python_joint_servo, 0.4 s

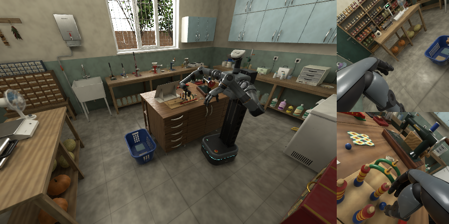R joints 46 90 -76 84 -91 94 -15, 365 -509 79, 0 0 -100, -94 -34 0, 31, tips 17 23 124, 26 70 125, 6 70 125, -13 40 66. L joints 29 64 5 127 64 -103 39, 520 314 409, 0 0 -100, -100 0 0, 96, tips 17 13 122, 29 -106 123, 6 -107 125, -18 -107 121. Torso joints 702. Base. Camera 1110 1101 895, -22 -82 -53, -96 28 -2
right.servo_j([0.795, 1.565, -1.324, 1.459, -1.592, 1.638, -0.267])
right.gripper.move(0.031)
right.move_thumb(0.017, 0.023, 0.124)
right.move_index(0.026, 0.070, 0.125)
right.move_middle(0.006, 0.070, 0.125)
right.move_ring(-0.013, 0.040, 0.066)
left.servo_j([0.507, 1.123, 0.087, 2.219, 1.114, -1.798, 0.678])
left.gripper.move(0.096)
left.move_thumb(0.017, 0.013, 0.122)
left.move_index(0.029, -0.106, 0.123)
left.move_middle(0.006, -0.107, 0.125)
left.move_ring(-0.018, -0.107, 0.121)
torso.move(0.702)
base.move(0.000, 0.000, 0.000)

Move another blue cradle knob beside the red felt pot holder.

right.servo_j([0.773, 1.527, -1.333, 1.425, -1.603, 1.604, -0.262])
right.move_thumb(0.016, 0.023, 0.124)
right.move_index(0.026, 0.071, 0.125)
right.move_middle(0.006, 0.071, 0.125)
right.move_ring(-0.013, 0.041, 0.065)
